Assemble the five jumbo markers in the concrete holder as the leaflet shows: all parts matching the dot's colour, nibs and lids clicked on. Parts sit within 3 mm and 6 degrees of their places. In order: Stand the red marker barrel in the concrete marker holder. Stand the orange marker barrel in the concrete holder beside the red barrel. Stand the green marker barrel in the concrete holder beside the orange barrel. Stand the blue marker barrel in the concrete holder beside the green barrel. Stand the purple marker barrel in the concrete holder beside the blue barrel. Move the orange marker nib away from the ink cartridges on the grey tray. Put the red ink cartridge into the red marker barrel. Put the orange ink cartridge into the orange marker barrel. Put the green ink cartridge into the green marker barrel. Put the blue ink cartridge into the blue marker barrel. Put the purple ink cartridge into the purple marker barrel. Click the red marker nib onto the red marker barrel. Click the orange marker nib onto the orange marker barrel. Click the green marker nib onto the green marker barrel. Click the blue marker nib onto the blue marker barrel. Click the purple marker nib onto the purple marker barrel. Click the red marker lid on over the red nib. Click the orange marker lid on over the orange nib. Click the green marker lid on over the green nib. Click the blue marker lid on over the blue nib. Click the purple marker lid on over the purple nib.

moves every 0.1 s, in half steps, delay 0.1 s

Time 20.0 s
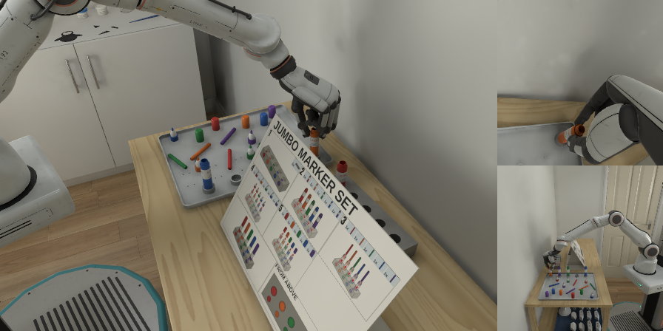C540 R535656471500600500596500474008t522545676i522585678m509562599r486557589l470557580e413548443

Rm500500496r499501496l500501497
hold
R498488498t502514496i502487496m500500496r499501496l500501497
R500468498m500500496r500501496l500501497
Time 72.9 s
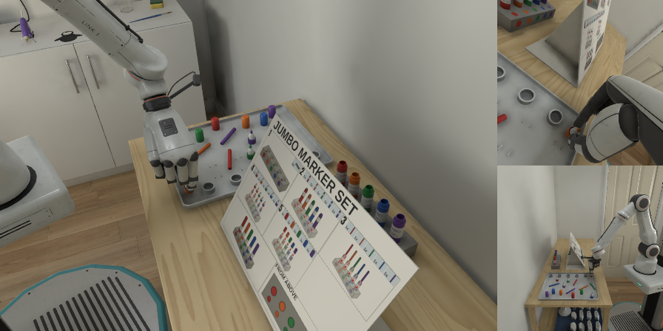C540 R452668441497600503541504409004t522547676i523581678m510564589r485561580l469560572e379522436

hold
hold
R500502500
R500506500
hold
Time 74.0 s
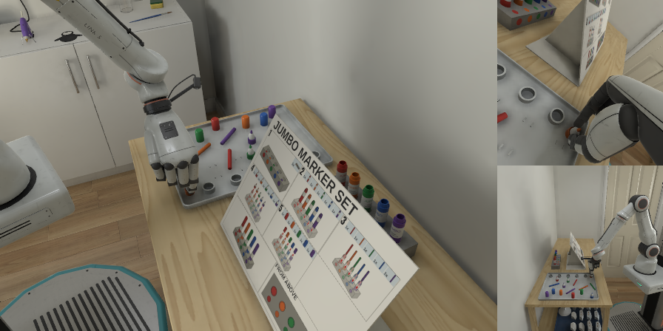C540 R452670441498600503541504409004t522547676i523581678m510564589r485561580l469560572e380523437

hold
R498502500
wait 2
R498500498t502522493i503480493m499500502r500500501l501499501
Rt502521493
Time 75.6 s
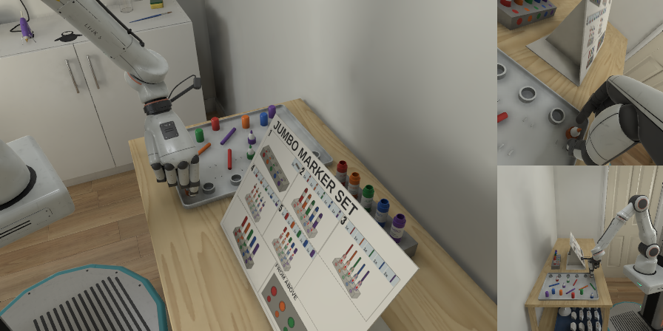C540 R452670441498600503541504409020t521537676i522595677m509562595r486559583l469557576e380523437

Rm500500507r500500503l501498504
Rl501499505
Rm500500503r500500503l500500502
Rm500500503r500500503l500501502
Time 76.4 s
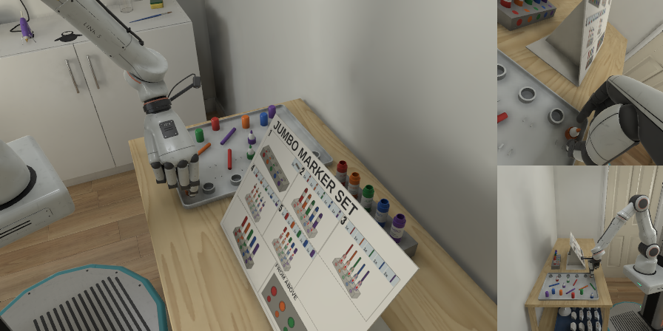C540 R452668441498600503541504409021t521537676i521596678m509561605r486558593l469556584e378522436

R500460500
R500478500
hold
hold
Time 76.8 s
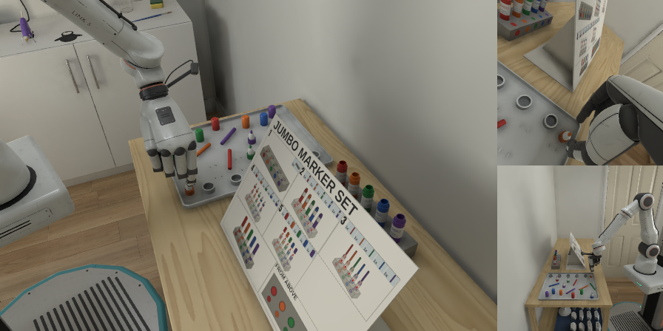C540 R452660441498600503541504409021t521537676i521596678m509561605r486557594l469556585e373520433

hold
hold
Rt500495502i499507502
Rt500479503i499523503
Rt500466502i499541500
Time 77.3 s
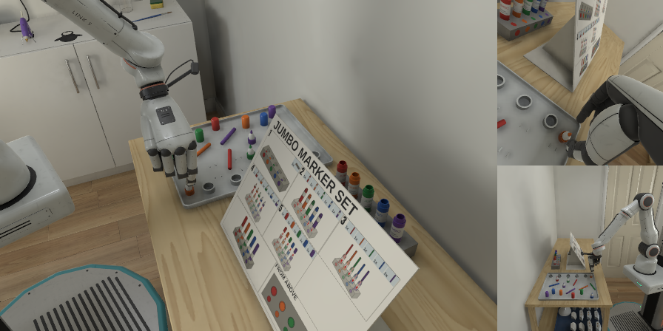C540 R452660441498600503541504409023t521536677i521598678m509561605r486557594l469556585e373520433

Rt500456497i500542496
Ri501528495
Rt500482496
Rt500494499
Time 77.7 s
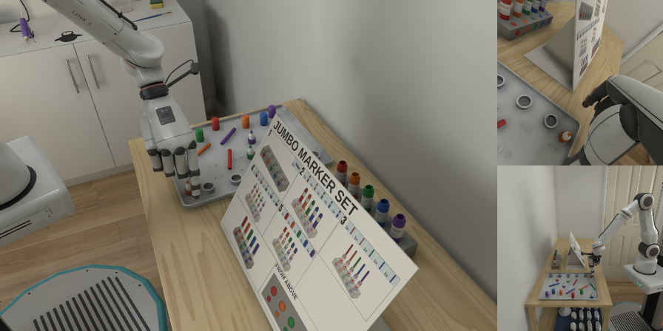C540 R452660441498600503541504409092t521490677i521645677m509561606r486557594l469556585e373520433

hold
hold
hold
hold
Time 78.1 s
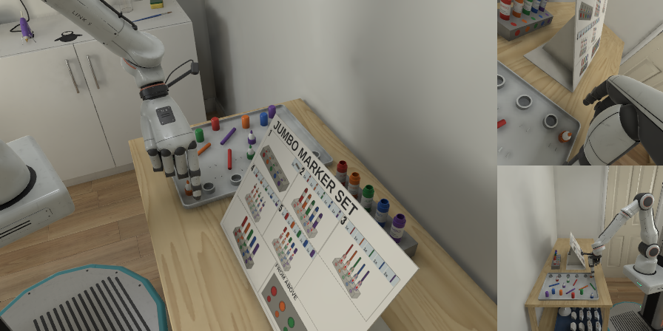C540 R452660441498600503541504409099t521484675i521648676m509561606r486557594l469556585e373520433

R506490506500508500500t500508501i500490502
R511484517500520498500t500513501i500484502
R514486525500528498500t500515501i500483502
R518490529500534498500t500513500i500487500
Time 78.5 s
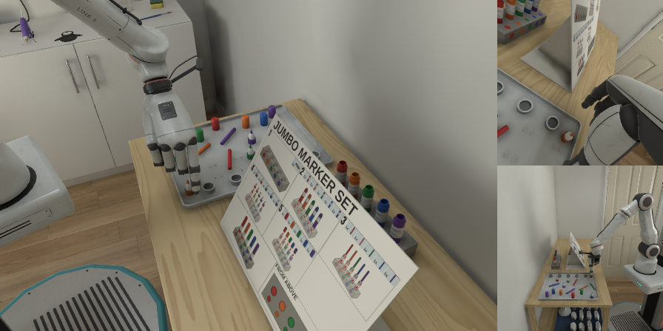C540 R454658443499600504532504405082t521495676i521635678m509561606r486557594l469556585e374521434

R520492530500536498500t500513500i500488500
R518494529500536498500t500513500i500489500
R516496527500536496500t500513500i500488500
R516496525500538496500t500511500i500488494
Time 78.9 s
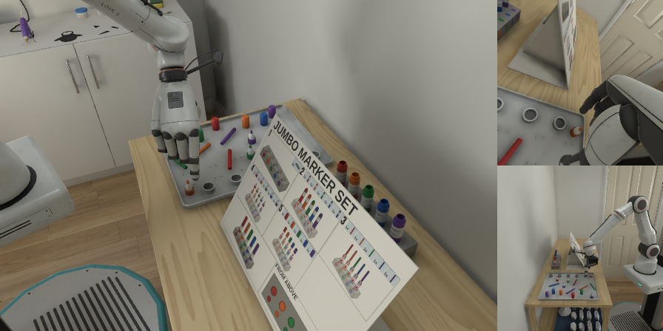C540 R458657450502600503505503400058t521512677i521620678m509561606r486557594l469556585e381524440

R516498525500536498500t500509495i500488487
R514500525498536498500t500509489i502488480
R514500523498536498500t501509484i503490485
R514500523500536498500t500504490i502490492
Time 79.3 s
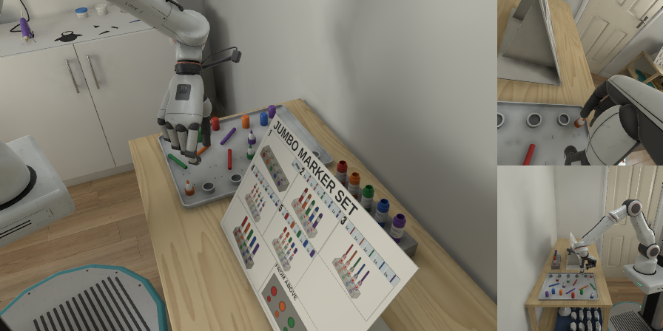C540 R461656456505600501476502403035t522526669i523601661m509561606r486557594l469556585e389530445

R514500523500536498500t501504489i501491498
R514500523500536496500t502509493i501495500
R514502523498536496500t502511495i501495500
R514502523498536498500t501510498i500496500
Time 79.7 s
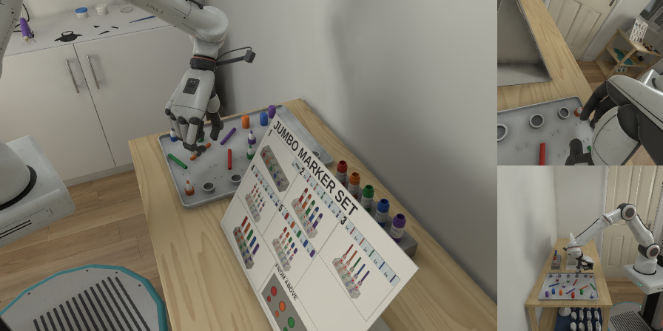C540 R465656461507600498451502413021t523534656i525592657m509561606r486557594l469556585e397536449

R514504523500536498500t501506499i500496500
R514504523500536498500t501502500
R512506523498536498500t500501500
R514508523498536498500t500502500
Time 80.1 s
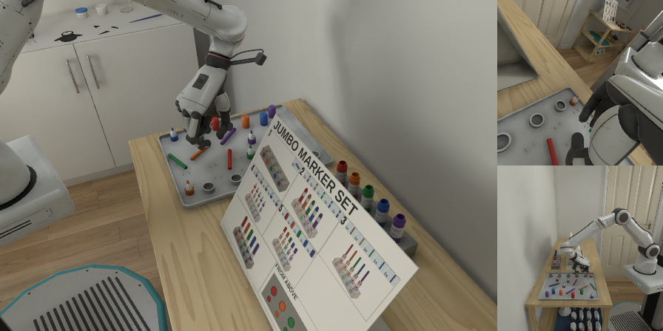C540 R468657467507600494428501430012t525542655i525588657m509561606r486557594l469556585e404543452

R516508525498538498500t500500499i500498499
R516508525498536498500t500505498i501494497m500500497r500500497l501500498
R516512525500536498500t500501500i500499500m499500500r500500499l501500500
R516516525500536498500t501505499i501496499m500500498r500500498l501500498
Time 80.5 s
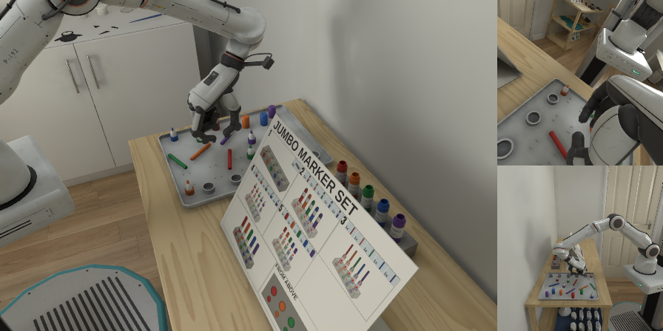C540 R472659472506599489412500453007t524545653i525585655m509561604r486557592l470556584e412552454

R518518525498536498500t500500501i499503501m500501502r500500502l500500501
R516520525498534498500
R513520519500526498500i499503501
R509518515502518500500
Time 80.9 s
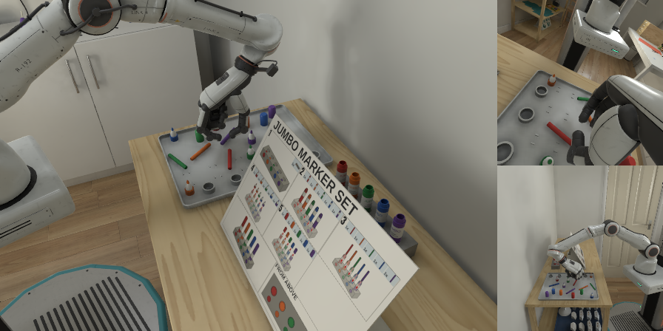C540 R475664478503599486402499478008t525546654i525587656m509562605r486557594l470556584e418563456

R506510506502510498500
hold
hold
hold
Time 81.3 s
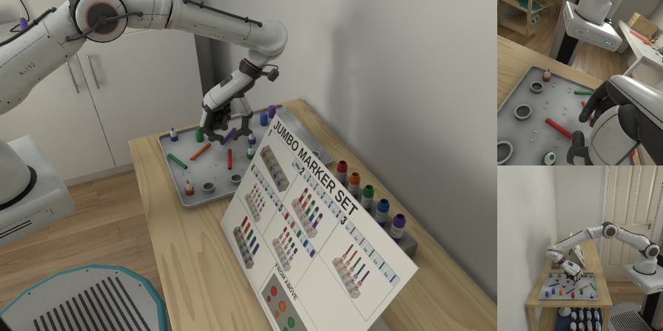C540 R476666479502599486401500485008t525545654i525588656m509562606r486557594l470556584e421567456

R500518500
R500538500500498502500
R498550500
R498546500
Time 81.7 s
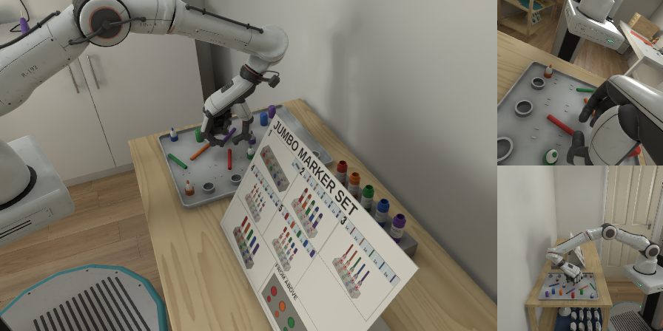C540 R476671480501599486401499484008t525545654i525588656m509562606r486557594l470556584e422569456

R498534498
R498522498
R500510498
hold
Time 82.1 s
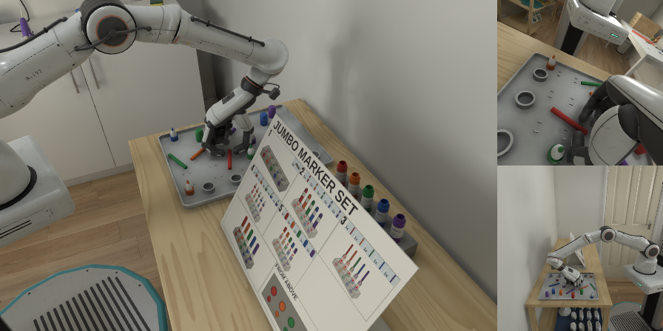C540 R476679479501599486401499484008t525545654i525588656m509562606r486557594l470556584e423574457

hold
R498498500
hold
R498502500
hold
R498502498
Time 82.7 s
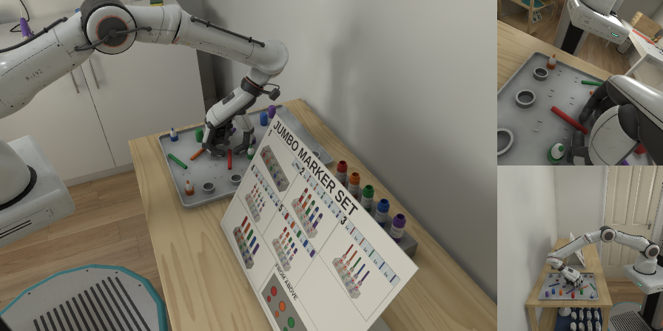C540 R476679480501599486401499484008t525545654i525588656m509562606r486557594l470556584e423574457

hold
hold
Rt500505500i501495500
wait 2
Rt500502501i500496501
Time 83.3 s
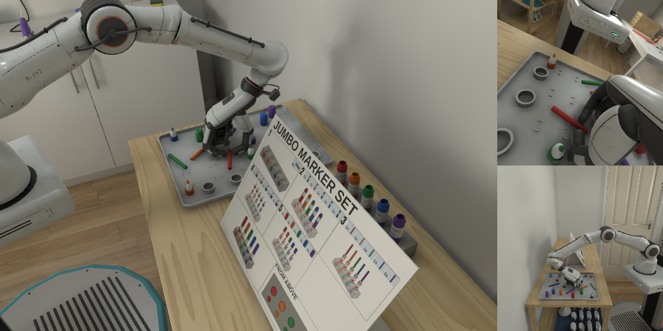C540 R476679479501599486401499484003t525549654i526584656m509562606r486557594l470556584e423574457

Rt500502501i500496501
Ri500496501
Rt500499500i500499500
Rt500501499i500498498m500500499r500500499l501500499
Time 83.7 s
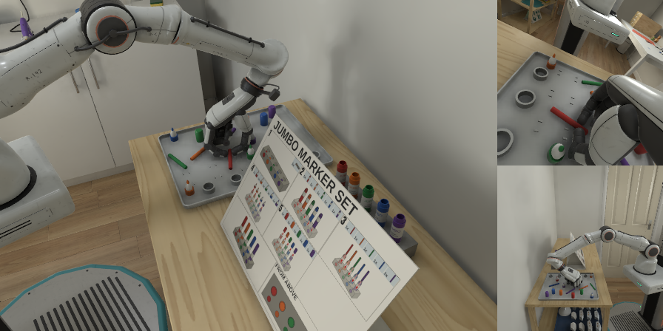C540 R476679479501599486401499484000t525551655i526580657m509562606r486557594l470556584e423574457

Rt500502499i500497498m500499495r500500496l501500496
hold
Rt500503499m500500495r500500496l501501496
R498500500i500497499m500500495r500500496l501501496
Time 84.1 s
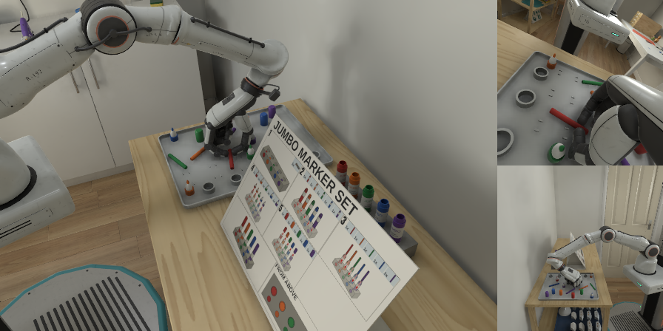C540 R476679479501599486401499484000t524551654i526579656m509562602r486557591l470556581e423574457

Rr500500496
Rm500500496r500501496l500501497
Rm500500496r500501496l500501497
R498496500
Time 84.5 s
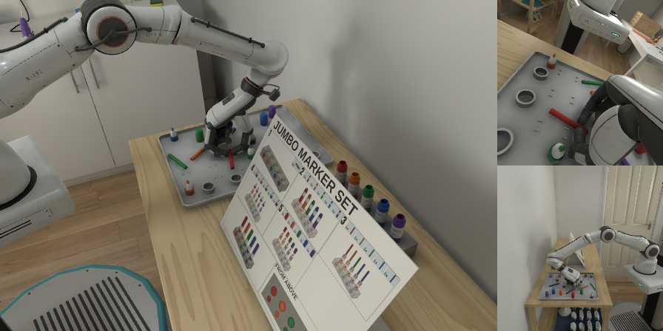C540 R476679480501599486401499484000t524552654i526579656m509562596r486557586l470557577e423574457

R498488500m500501497r499501498l500501498
R498480498
R500478498t501504499r499502498
R500484498
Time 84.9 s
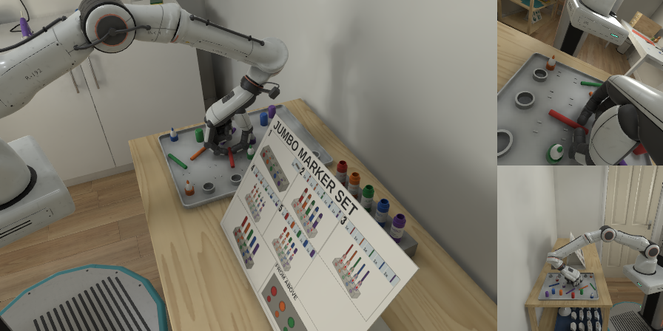C540 R476677480502599486401499484000t524552654i526579656m509563592r486558583l470558574e423572457

R498492500
hold
hold
hold
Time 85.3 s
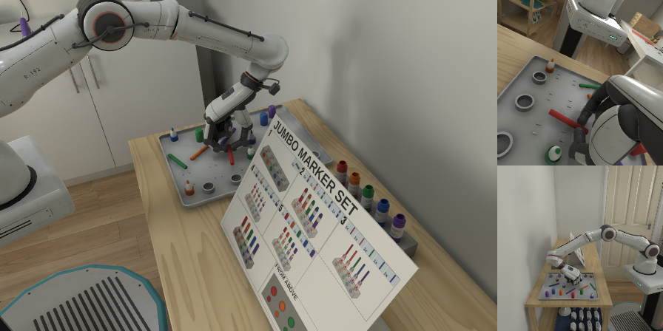C540 R476675480501599486401499484000t524552654i526579656m509563592r486559582l469559574e422572457

R500488496500496498500i501496499m500500501r500500501l500499501
R504478494500490496500m500500503r500500503l501499502
R509474491498478494500m500500504l501499503
R513476487498470494500r500500503l501499503
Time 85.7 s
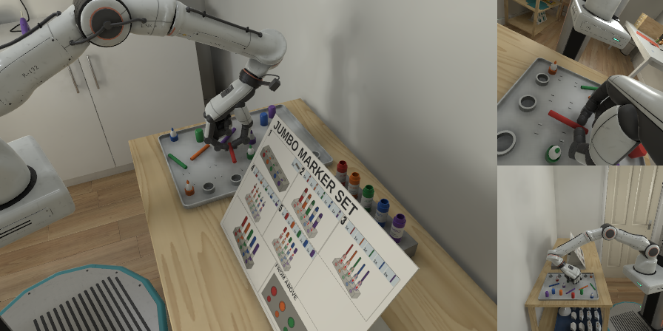C540 R477672479504599487402501478000t524552654i526579657m509563594r486559584l470558576e422569457

R517478485498466494500m500499502
R517478485496464494500
R517480485494462496500
R517480487494462498500
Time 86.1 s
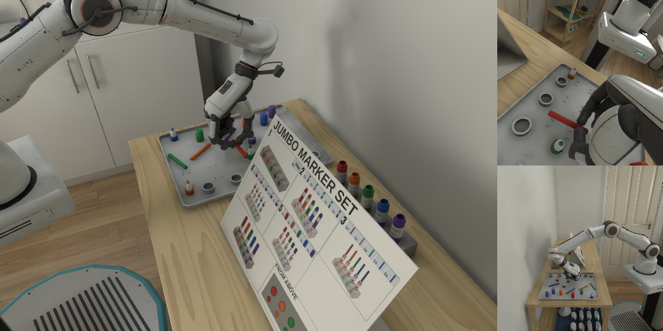C540 R481668476512598488412505454000t524552654i526579657m510562597r486559586l470557578e418564458

R517482485494462498500
R515482487494464498500
R515484487492464499500
R515484487492464501500
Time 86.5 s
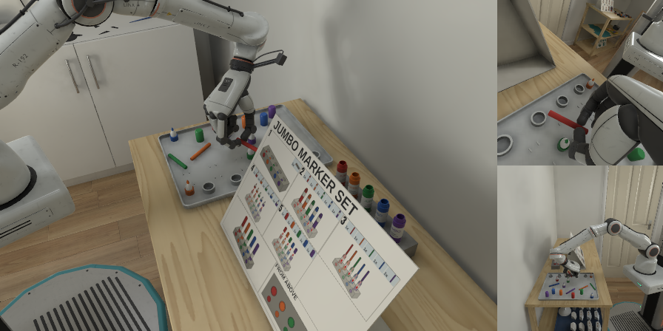C540 R486664473517598488429504430000t524552654i526579657m510562597r486559586l470557578e414559459

R515486489492464503500
R515484489490464503500
R513486489490464503500
R513486489490464503500
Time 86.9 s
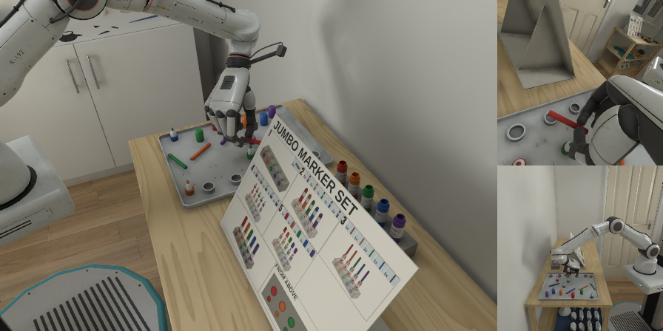C540 R489661471518598487451498413000t524552654i526579657m510562597r486559586l470557578e412556460

R515486489490464505500
R515486489487464507500
R515486491487466507500
R515486491488466505500
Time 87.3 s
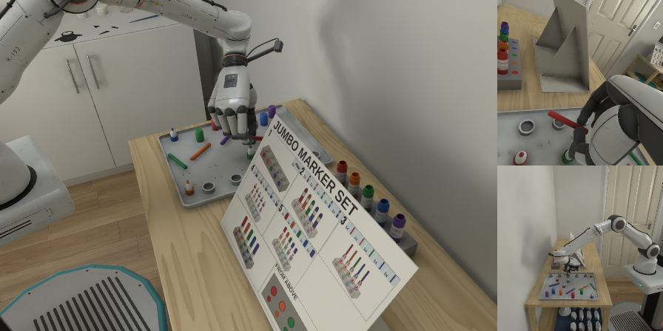C540 R493659468517597485477489403000t524552654i526579657m510562597r486559586l470557578e409553460

R513488491485466507500
R513488491485466507500
R515488491485468509500
R515488491485468509500
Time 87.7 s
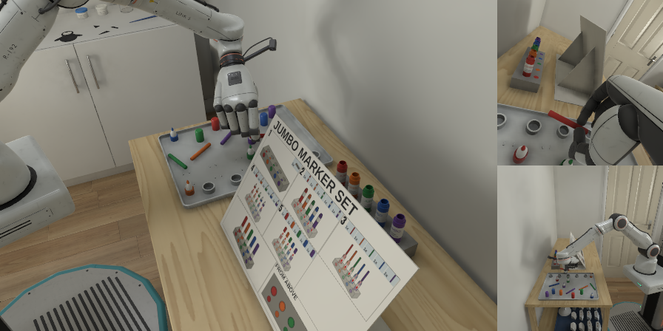C540 R496656466516597479503478402000t524552654i526579657m510562597r486559586l470557578e407551460

R513490491483468509500
R513488491483468509500
R513488493483468511500
R513488493483468511500
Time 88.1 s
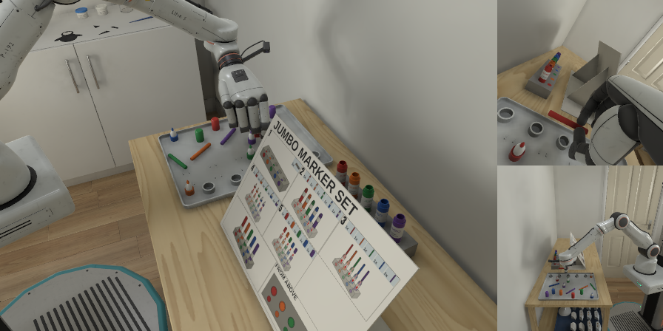C540 R499654464514595471529468410000t524552654i526579657m510562597r486559586l470557578e405549460

R513488493481470511500
R513490491481470511500
R513490493481470511500
R513490491481470513500
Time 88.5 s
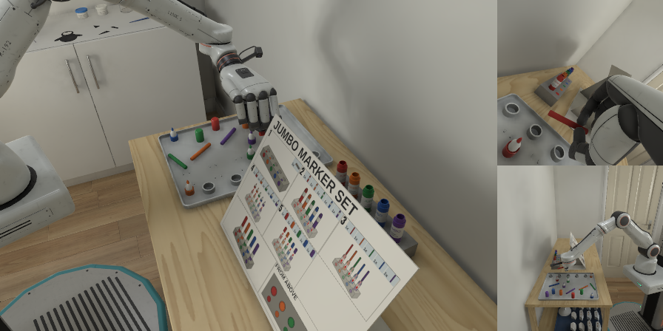C540 R502652462513591461552460424000t524552654i526579657m510562597r486559586l470557578e404547460

R515490493481472513500
R513490491479472511500
R513490493479472511500
R511490493479472513500
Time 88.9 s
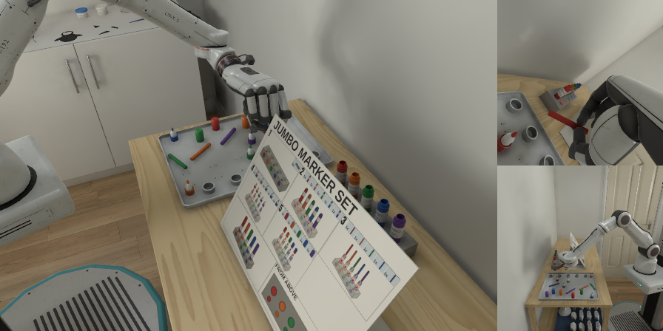C540 R505649460514586450570456444000t524552654i526579657m510562597r486559586l470557578e403546459

R513490491479472513500
R513492491479474513500
R513490491477474512500
R513492491477474512500
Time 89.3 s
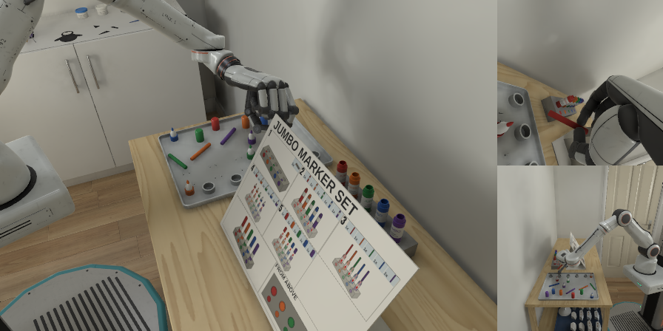C540 R509647458516578440584457467000t524552654i526579657m510562597r486559586l470557578e402544457

R513492491477474512500
R511492491477476512500
R513490491475476512500
R513490491475474512500
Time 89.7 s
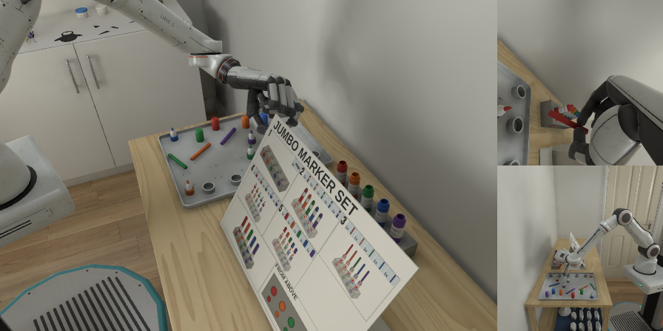C540 R512645455521568430592462492000t524552654i526579657m510562597r486559586l470557578e402543456

R513492489475474512500
R513490489475476512500
R515492489473478512500
R515492487473478510500
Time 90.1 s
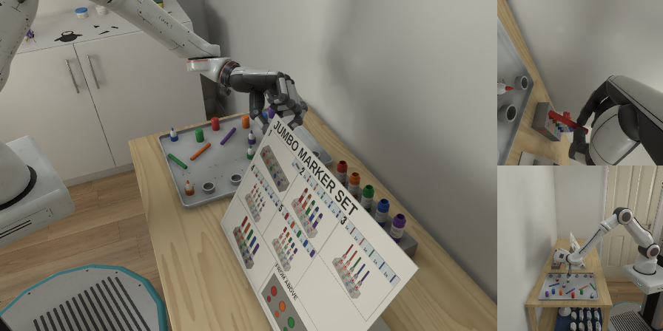C540 R516642453529555422595473516000t524552654i526579657m510562597r486559586l470557578e401542454

R515492485473476510500
R515490485473476512500
R517488485473478512500
R517488483473480510500
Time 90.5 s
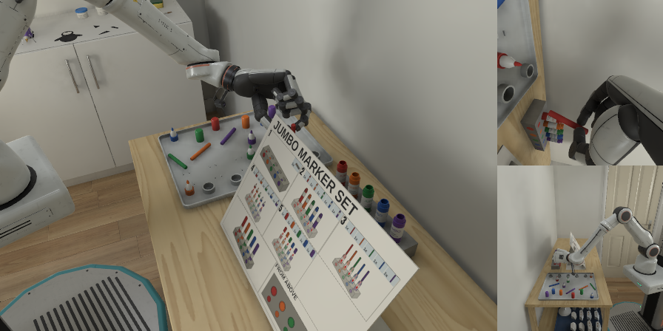C540 R520640450539541417592487537000t524552654i526579657m510562597r486559586l470557578e402541452

R519490483471480510500
R523488482471480510500
R534482472475484506500
R547474463482490503500
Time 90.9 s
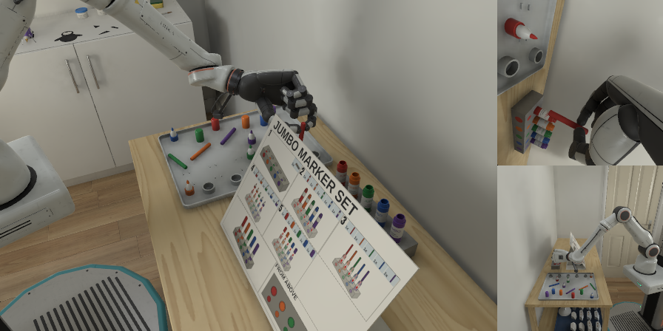C540 R526637446548526416586504551000t524552654i526579657m510562597r486559586l470557578e403540449

R566468453492500495500
R578466445503508488500
R572476451507510486500
R557484460505508488500
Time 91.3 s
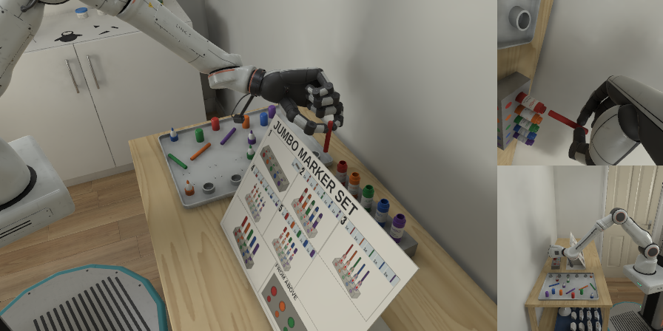C540 R541630436547520414587503549000t524552654i526579657m510562597r486559586l470557578e408544445

R534498476503504492500
R511510491
hold
R498502500
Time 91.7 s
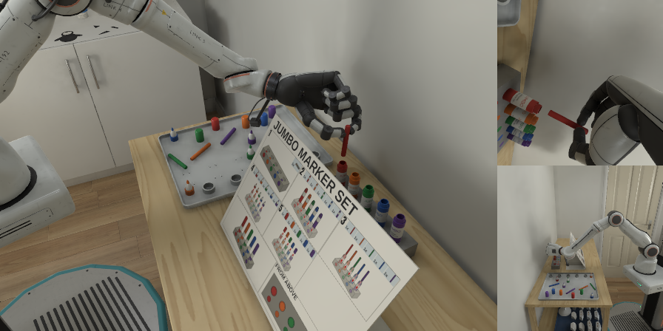C540 R547631431545519413589498546000t524552654i526579657m510562597r486559586l470557578e413549444

R498498500500500498500
hold
R498498500
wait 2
R498504500498500498500
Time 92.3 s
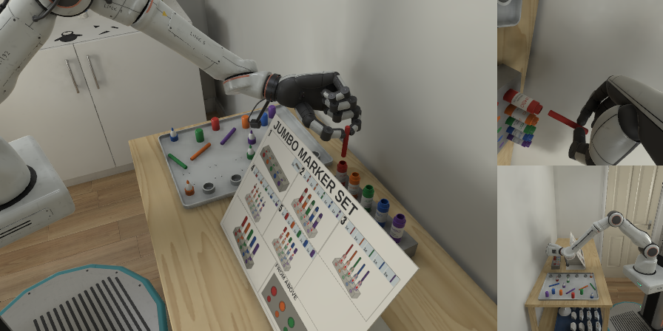C540 R547631431545519413589498546000t524552654i526579657m510562597r486559586l470557578e414549444

R496508500496500498500
R496510500494500498500
R496508498494500498500
hold
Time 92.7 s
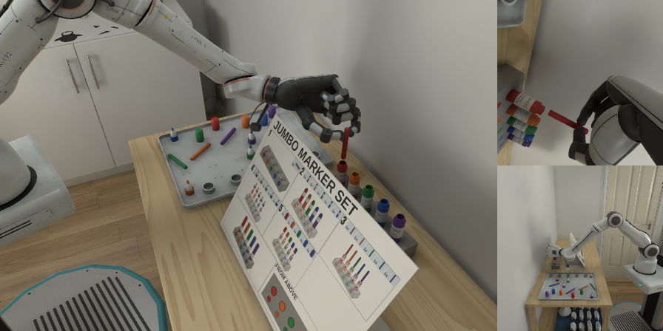C540 R547632431546516413589498546000t524552654i526579657m510562597r486559586l470557578e415550444

hold
hold
R498498500
hold
R498504500
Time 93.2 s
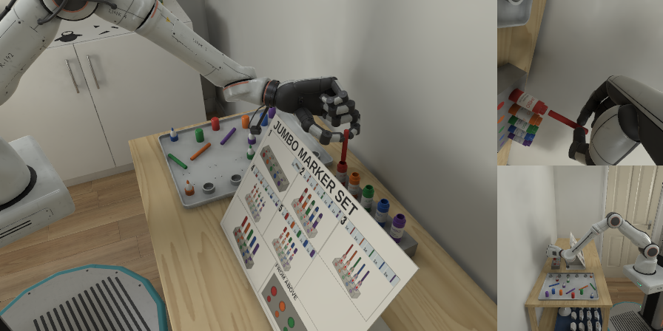C540 R547633431546515412589498546000t524552654i526579657m510562597r486559586l470557578e415551444

R496508500
R496510500
R498508498
R498504498
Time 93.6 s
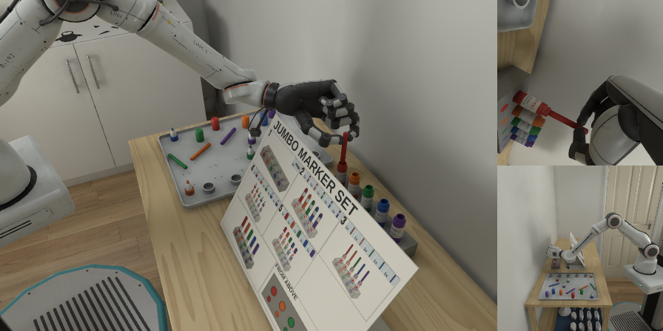C540 R547635431546515412589498546000t524552654i526579657m510562597r486559586l470557578e416552445

hold
hold
hold
R498516500t502503499i500496498m499500501r500499501l500500501
R498534500m499500502r500499502l500500502
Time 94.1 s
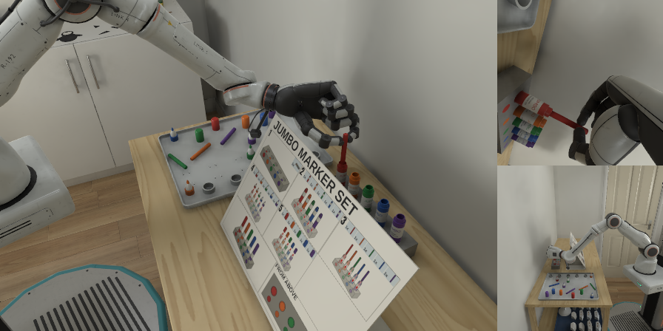C540 R547635431546515412589498546000t524552654i526579657m510562597r486559586l470557578e416552445

R498544500m500500503r500499502
R500542500t501504499r500500502
R498536500i501496498
R498528500
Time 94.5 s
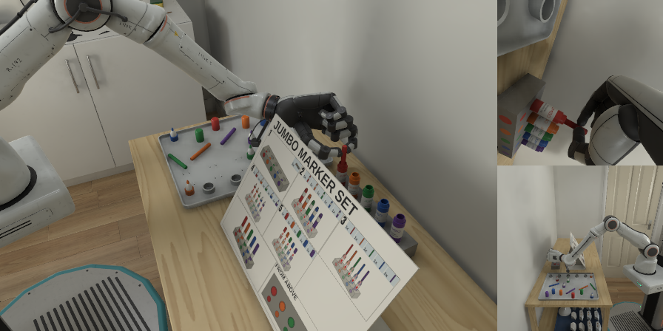C540 R547644431545515412589498546000t526552654i526578657m509561599r486558588l469557580e419558446

R498514500t500501499i500499499r500500499
Rt500499500i500501500m500500499
Rt500498500
Rt500497500i500502500
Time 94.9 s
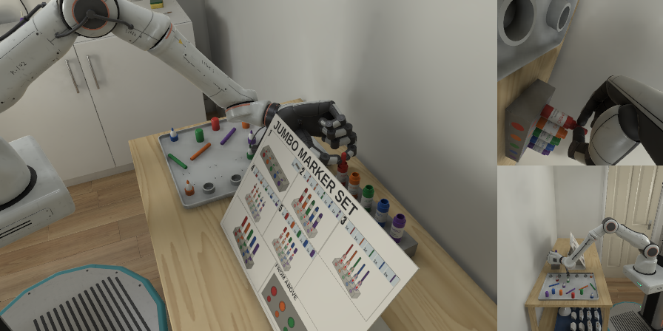C540 R547648431546515412589498546000t526552655i526578657m509562599r486558588l469557580e421560447

Rt500496500i499505500m500500501r500500501
Rt499494500i498509500m500500503r500500503l500499502
Rt499496500i499507500l500500502
Rm499500503r500500503l500500502
